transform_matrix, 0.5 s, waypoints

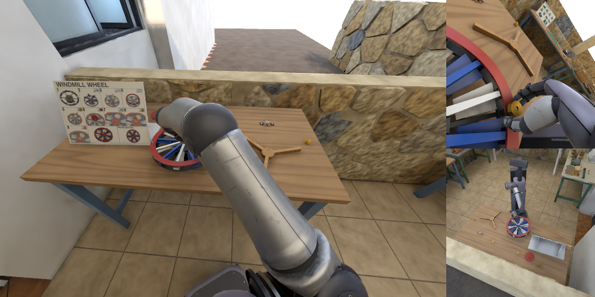R 522 -134 89, 0 0 -100, -57 -82 0, 31, tips 14 17 105, 20 60 106, 5 60 106, -8 35 49. Base. Head -26 46. Camera 125 -36 539, 63 -30 -72, -43 -90 0
matrix: 0.819 -0.574 0.002 0.522 -0.574 -0.819 0.000 -0.134 0.002 -0.001 -1.000 0.089; gripper: 0.031; thumb: 0.014 0.017 0.105; index: 0.020 0.060 0.106; middle: 0.005 0.060 0.106; ring: -0.008 0.035 0.049
base: 0.000 0.000 0.000
head: -0.448 0.798

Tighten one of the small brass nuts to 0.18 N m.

matrix: 0.820 0.573 0.000 0.523 0.573 -0.820 0.001 -0.134 0.000 -0.001 -1.000 0.090; thumb: 0.013 0.017 0.105; index: 0.020 0.062 0.106; middle: 0.005 0.061 0.106; ring: -0.008 0.034 0.055
head: -0.447 0.798
